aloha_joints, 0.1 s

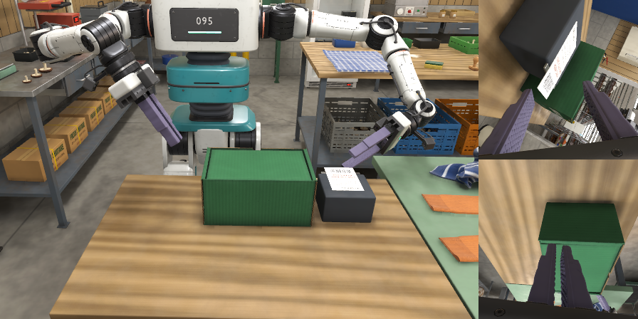R joints 84 31 -74 80 -80 74 147, 559 -38 1026, 9 54 -84, -99 16 0, 8. L joints 76 83 -114 75 4 65 -3, 454 402 922, 46 -82 -33, 57 -1 82, 68. Torso joints 381. Base. Camera 1340 112 1387, -88 0 -47, -1 100 1
[1.323, 1.454, -1.984, 1.302, 0.068, 1.130, -0.046, 0.53, 1.471, 0.534, -1.291, 1.402, -1.390, 1.293, 2.565, 0.06, 0.381, 0.000, 0.000, 0.000]

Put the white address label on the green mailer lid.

[1.385, 1.432, -2.062, 1.323, 0.096, 1.094, -0.063, 0.22, 1.470, 0.535, -1.292, 1.404, -1.391, 1.291, 2.565, 0.07, 0.382, 0.000, 0.000, 0.000]
